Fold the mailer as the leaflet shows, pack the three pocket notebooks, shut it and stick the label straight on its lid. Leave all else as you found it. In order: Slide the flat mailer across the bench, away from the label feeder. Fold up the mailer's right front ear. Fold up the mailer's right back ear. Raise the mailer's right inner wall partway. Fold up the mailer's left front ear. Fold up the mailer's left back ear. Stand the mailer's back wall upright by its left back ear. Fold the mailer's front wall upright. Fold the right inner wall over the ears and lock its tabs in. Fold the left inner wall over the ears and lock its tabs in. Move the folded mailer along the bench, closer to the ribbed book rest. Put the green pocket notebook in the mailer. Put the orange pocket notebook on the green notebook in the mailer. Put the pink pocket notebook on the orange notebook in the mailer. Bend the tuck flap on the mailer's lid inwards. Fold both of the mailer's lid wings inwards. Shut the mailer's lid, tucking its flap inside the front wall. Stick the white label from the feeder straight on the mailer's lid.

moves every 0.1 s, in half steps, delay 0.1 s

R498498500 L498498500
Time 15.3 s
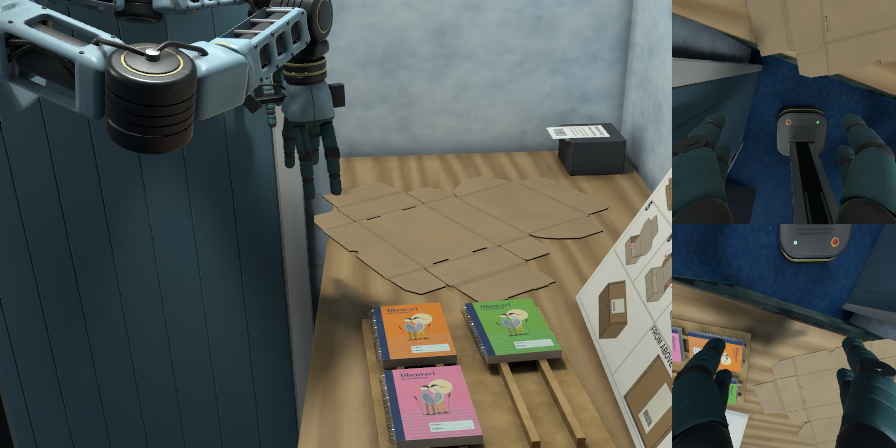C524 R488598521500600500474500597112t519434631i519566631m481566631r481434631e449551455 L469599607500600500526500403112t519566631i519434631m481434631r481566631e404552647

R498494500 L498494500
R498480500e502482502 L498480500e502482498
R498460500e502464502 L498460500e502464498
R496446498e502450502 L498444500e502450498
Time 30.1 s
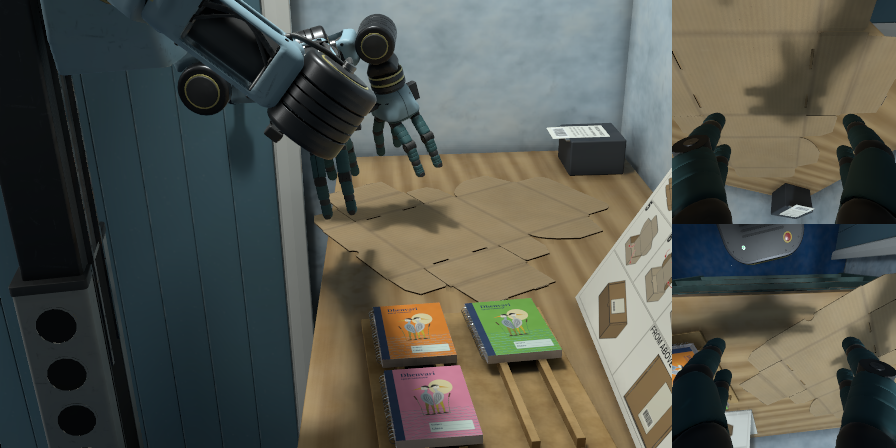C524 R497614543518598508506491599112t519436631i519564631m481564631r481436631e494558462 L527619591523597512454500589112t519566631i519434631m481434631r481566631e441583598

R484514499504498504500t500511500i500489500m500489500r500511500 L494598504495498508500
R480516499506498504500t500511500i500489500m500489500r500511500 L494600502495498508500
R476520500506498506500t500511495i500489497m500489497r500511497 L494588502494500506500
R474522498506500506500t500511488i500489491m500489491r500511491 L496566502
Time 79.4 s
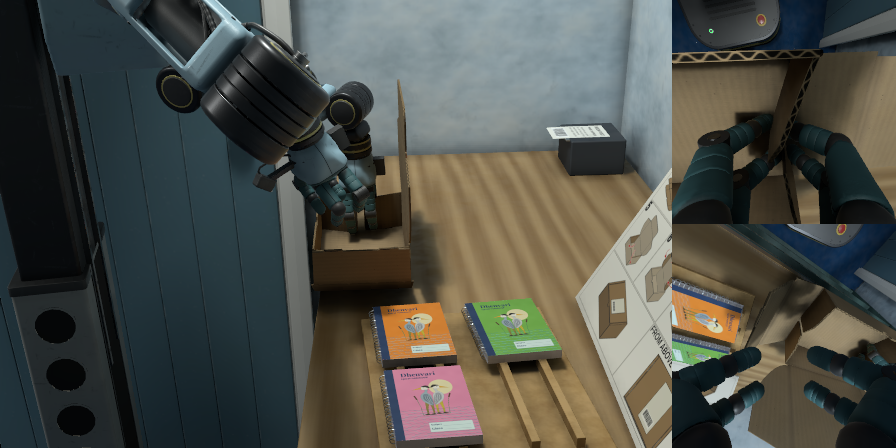C524 R498613513533593516458499591037t519474611i519527611m481526610r481474611e482548431 L506646582506600505507494600000t518498623i519483631m481495631r481509632e432583606

R508512437521538511500
R508520437523538508500
R504526438523538508500
R504528440523538508500
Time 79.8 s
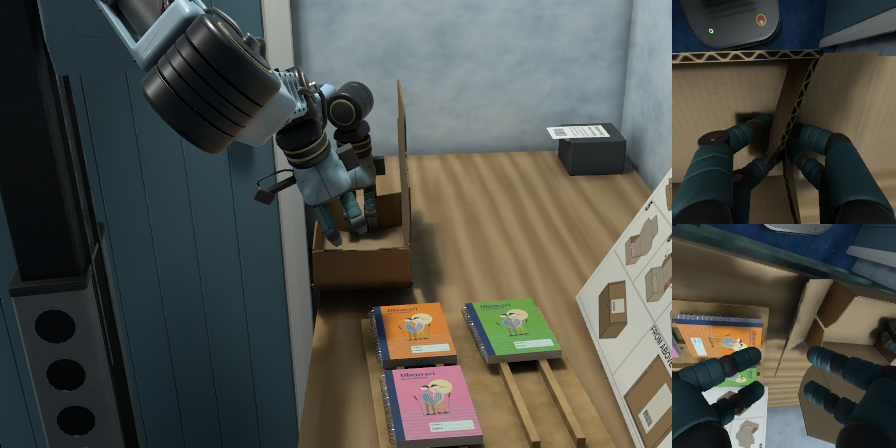C524 R500615502532592522481484597037t519474611i519527611m481526610r481474611e472540420 L506646582506600505507494600000t518498623i519483631m481495631r481509632e432583606

R504528442521536509500
R505522452519530507500
R502516464514522505500
R501510480
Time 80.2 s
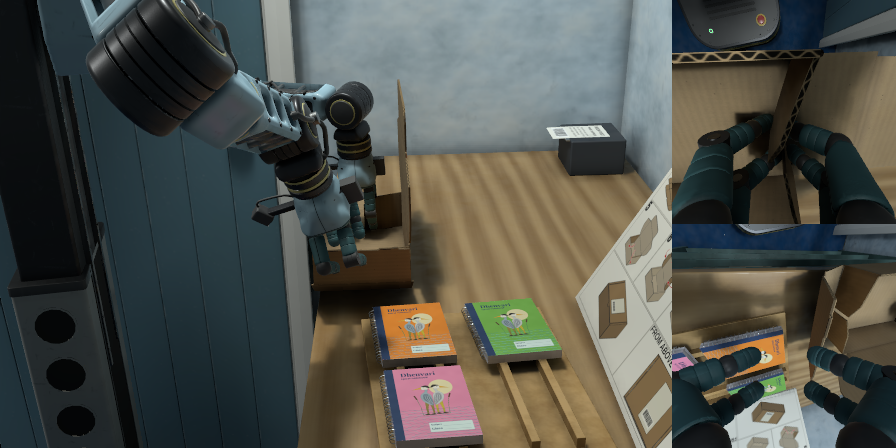C524 R500620492533591527503471596037t519474611i519527611m481526610r481474611e464534414 L506646582506600506507494600000t518498623i519483631m481495631r481509632e432583606

hold
R500502498500502500500
R500500500
hold
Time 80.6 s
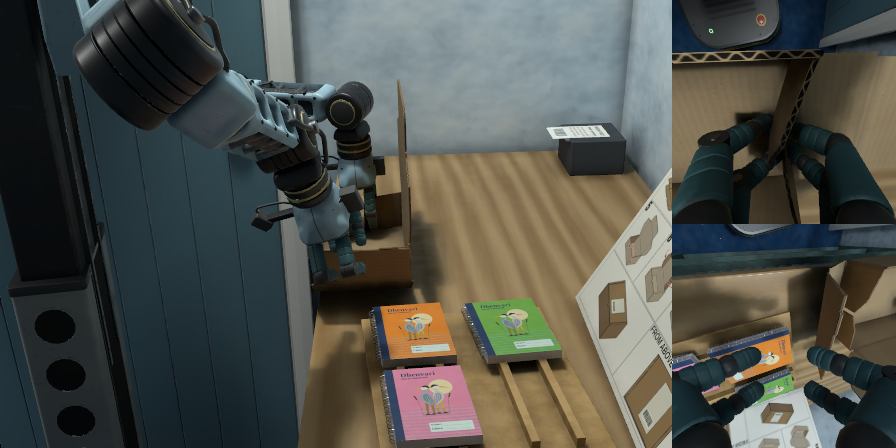C524 R500621490533590527507469595037t519474611i519527611m481526610r481474611e462532413 L506646582506600506507494600000t518498623i519483631m481495631r481509632e432583606

R502502502
R506520504502496504500 L498516498502498494500
R510540505505494510500 L498514498503498488500
R514564505507490514500 L498514498503500486500
R516578505509488517500 L498514498503500488500
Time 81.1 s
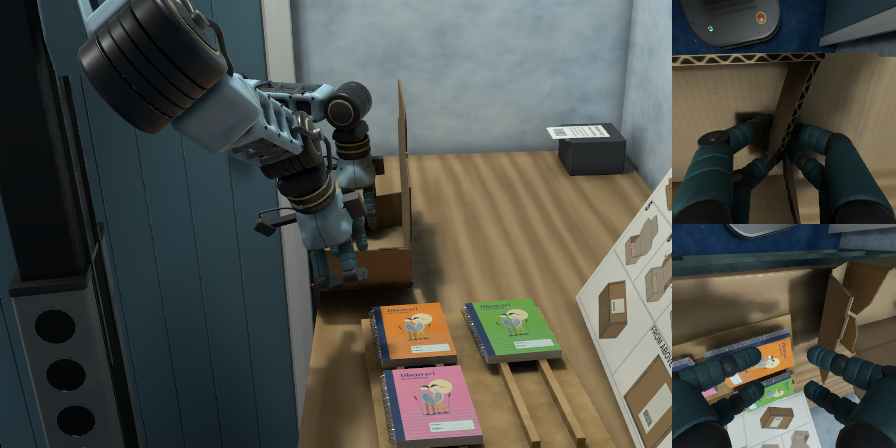C524 R501624490531591529506468594037t519474611i519527611m481526610r481474611e463534414 L506646582508599506506494600000t518498623i519483630m481495631r481509632e431584606

R516572505509488515500e534528524
R514554503507490512500e529518520 L500516500502498494500
R508530501504494506500
hold
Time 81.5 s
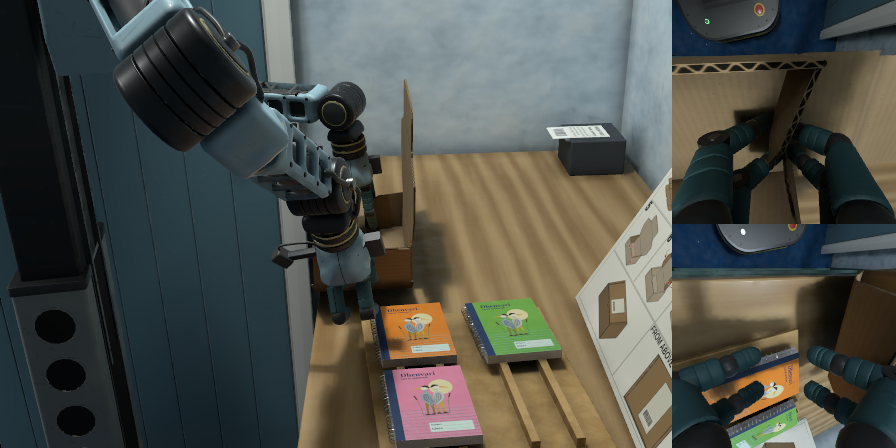C524 R503637491520591536502463593037t519474611i519527611m481526610r481474611e468539417 L506646582512599506506493600000t518498623i519483630m481495631r481509632e429583607

hold
R500500502
hold
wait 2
R500500502
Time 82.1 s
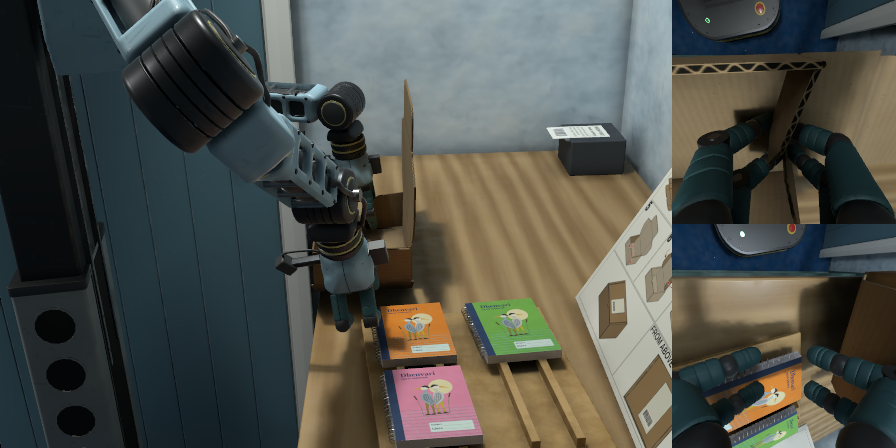C524 R504638491519591537502462593037t519474611i519527611m481526610r481474611e469539418 L506646582513599505506494600000t518497623i519483630m481495631r481509632e429583607

R500500504
hold
hold
hold
R501500518508498503500
